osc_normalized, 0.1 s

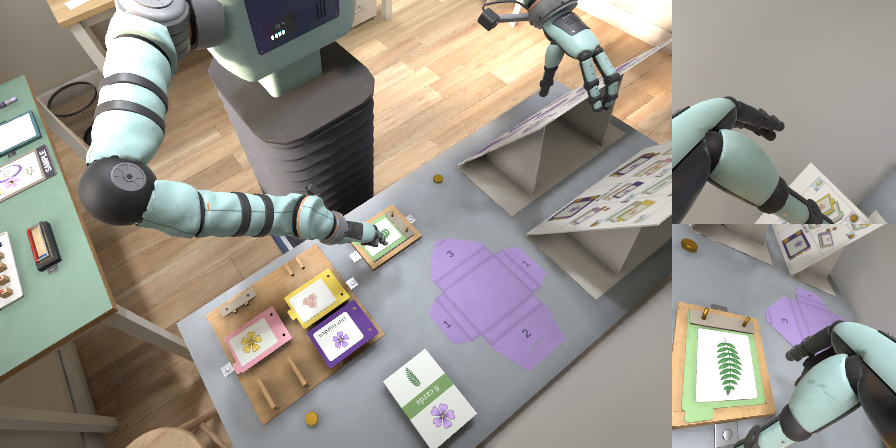R 399 -92 78, -11 12 -99, 64 77 2, 59, tips 13 -10 103, 13 86 105, 5 37 62. L 525 210 390, 43 -6 -90, -89 14 -43, 81, tips 13 10 103, 18 -89 104, 3 -89 105. Base. Camera 714 -304 819, -45 22 -86, 57 82 -9

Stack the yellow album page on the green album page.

[0.006, -0.076, 0.000, -0.016, -0.007, -0.111, -0.47, 0.000, 0.000, 0.000, 0.000, 0.000, 0.000, 0.000, 0.000, 0.000, 0.000, -0.002, 0.000, 0.000, 0.000, 0.000, -1.00, 0.000, 0.000, 0.000, 0.000, 0.000, 0.000, 0.000, 0.000, 0.000, 0.000, 0.000, 0.000]
